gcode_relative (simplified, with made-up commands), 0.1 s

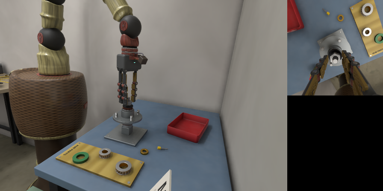R 480 -291 174, 0 0 -100, -73 -69 0, 40. Base. Camera 522 -939 378, 3 96 -28, 100 -2 6

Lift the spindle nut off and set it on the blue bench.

G91 G1 X0.0 Y0.3 Z-0.7 A0.0 B0.0 C-12.3 S40.4
